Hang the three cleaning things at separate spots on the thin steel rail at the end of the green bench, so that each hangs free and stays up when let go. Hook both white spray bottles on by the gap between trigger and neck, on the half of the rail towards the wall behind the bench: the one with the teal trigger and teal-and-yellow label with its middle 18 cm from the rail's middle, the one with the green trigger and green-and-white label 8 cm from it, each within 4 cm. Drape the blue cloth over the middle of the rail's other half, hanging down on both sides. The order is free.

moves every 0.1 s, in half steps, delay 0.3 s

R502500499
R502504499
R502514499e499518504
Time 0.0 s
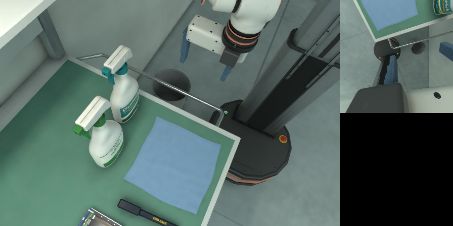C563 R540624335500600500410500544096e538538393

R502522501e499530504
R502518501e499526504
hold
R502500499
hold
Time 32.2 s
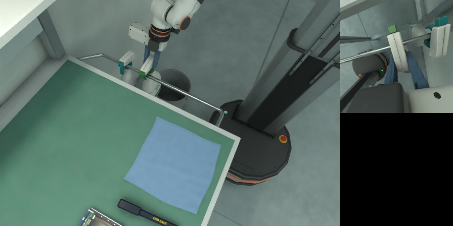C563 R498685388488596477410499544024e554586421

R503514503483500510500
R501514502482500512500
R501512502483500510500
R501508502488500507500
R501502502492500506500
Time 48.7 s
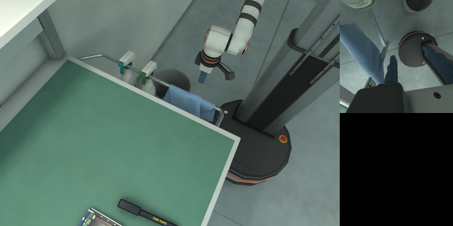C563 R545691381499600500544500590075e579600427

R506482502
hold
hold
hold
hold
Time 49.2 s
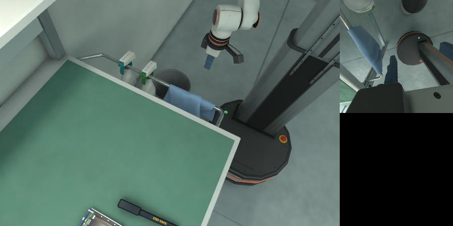C563 R547678385499600500545500589096e565580435

hold
hold
hold
hold
hold
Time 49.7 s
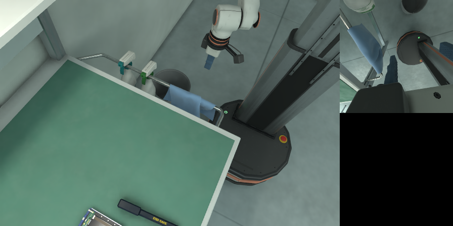C563 R547678385499600500544500590096e565580435

hold
hold
hold
hold
hold
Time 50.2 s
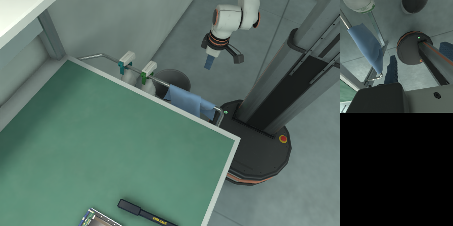C563 R547678385499600500544500590096e565580435

hold
hold
hold
hold
hold
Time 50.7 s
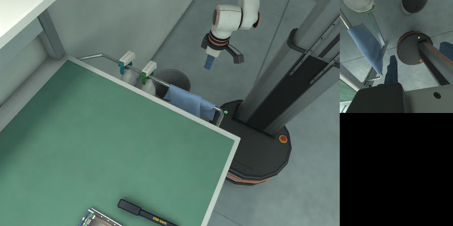C563 R547678385499600500544500590096e565580435

hold
hold
hold
hold
hold
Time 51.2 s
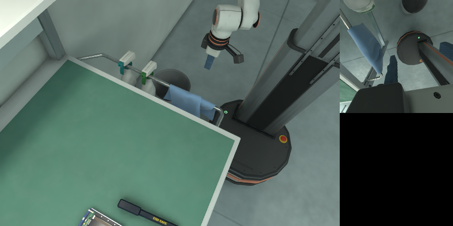C563 R547678385499600500544500590096e565580435

done
